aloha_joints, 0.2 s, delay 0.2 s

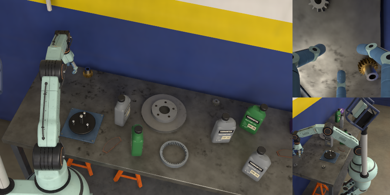R joints -2 45 60 -1 67 60, 628 22 963, 0 -1 -100, 53 -85 1, 64, tips 0 -40 146, 34 20 147, -34 20 147. Torso joints 274. Base. Camera -780 -328 2534, 61 -6 -79, 0 -100 7
[-0.037, 0.781, 1.056, -0.013, 1.163, 1.049, 0.45, 0.000, -0.040, 0.146, 0.034, 0.020, 0.147, -0.034, 0.020, 0.147, 0.274, 0.000, 0.000, 0.000]

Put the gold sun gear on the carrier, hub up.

[0.021, 0.736, 1.040, -0.017, 1.161, 0.720, 0.45, 0.000, -0.040, 0.147, 0.035, 0.020, 0.147, -0.034, 0.020, 0.147, 0.274, 0.000, 0.000, 0.000]
